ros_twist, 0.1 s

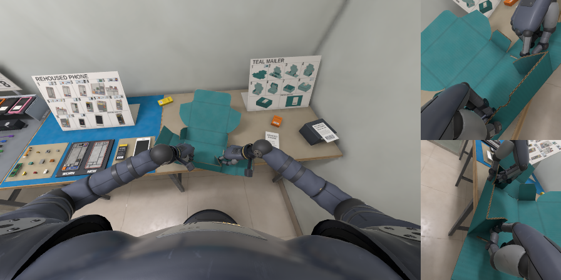R 405 -94 845, -1 -4 -100, 39 92 -4, 0, tips 32 78 94, 28 110 121, 5 40 64, -10 37 59, -22 38 55. L 401 109 878, -8 0 -100, -88 46 7, 0, tips 18 -38 124, 22 -51 126, 4 -47 123, -11 -43 120, -28 -49 109. Base. Head 1 57. Camera 116 1 1509, 54 1 -84, 2 -100 0

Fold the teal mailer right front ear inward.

right_twist: {linear: {x: -0.049, y: 0.108, z: 0.010}, angular: {x: -0.17, y: 0.06, z: 0.51}}
right_gripper: {position: 0.000}
right_thumb: {thumb_x: 0.000, thumb_y: 0.000, thumb_z: 0.000}
right_index: {index_x: 0.000, index_y: 0.000, index_z: 0.000}
right_middle: {middle_x: 0.000, middle_y: 0.000, middle_z: 0.000}
right_ring: {ring_x: 0.000, ring_y: 0.000, ring_z: 0.000}
right_little: {little_x: 0.000, little_y: 0.000, little_z: 0.000}
left_twist: {linear: {x: 0.000, y: 0.000, z: 0.000}, angular: {x: 0.00, y: 0.00, z: 0.00}}
left_gripper: {position: 0.000}
left_thumb: {thumb_x: 0.000, thumb_y: 0.000, thumb_z: 0.000}
left_index: {index_x: 0.000, index_y: 0.000, index_z: 0.000}
left_middle: {middle_x: 0.000, middle_y: 0.000, middle_z: 0.000}
left_ring: {ring_x: 0.000, ring_y: 0.000, ring_z: 0.000}
left_little: {little_x: 0.000, little_y: 0.000, little_z: 0.000}
cmd_vel: {linear: {x: 0.000, y: 0.000}, angular: {z: 0.00}}
head: {pan: 0.00, tilt: 0.00}
